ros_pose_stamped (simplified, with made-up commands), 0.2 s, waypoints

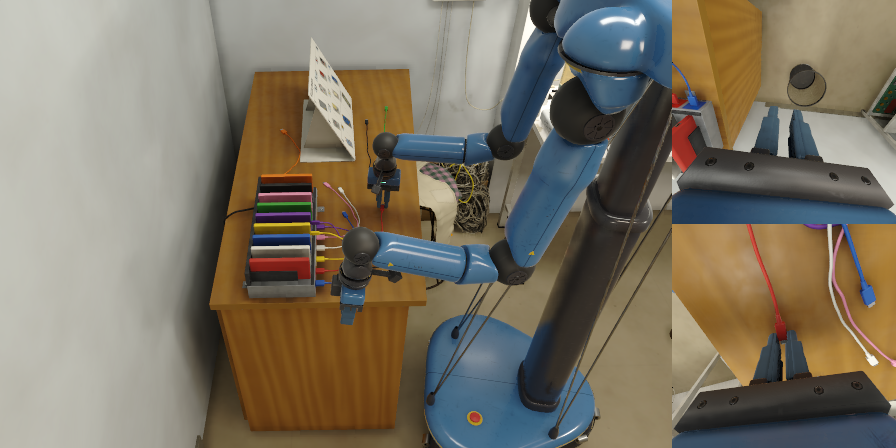R 439 -239 791, 0 -7 -100, 100 3 0, 11. L 465 293 905, 12 2 -99, -12 99 1, 18. Base. Camera 342 1067 1915, 13 -72 -68, -99 -17 -1
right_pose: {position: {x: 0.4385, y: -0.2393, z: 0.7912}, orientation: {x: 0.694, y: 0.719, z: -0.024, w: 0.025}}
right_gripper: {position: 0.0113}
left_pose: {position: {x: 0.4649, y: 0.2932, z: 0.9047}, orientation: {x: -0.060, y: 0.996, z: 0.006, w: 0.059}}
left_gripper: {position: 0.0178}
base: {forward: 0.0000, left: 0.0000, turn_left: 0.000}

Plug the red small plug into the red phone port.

right_pose: {position: {x: 0.4493, y: -0.2232, z: 0.8177}, orientation: {x: 0.631, y: 0.775, z: 0.030, w: 0.013}}
right_gripper: {position: 0.0000}
left_pose: {position: {x: 0.4693, y: 0.2598, z: 0.9049}, orientation: {x: -0.039, y: 0.996, z: -0.033, w: 0.067}}
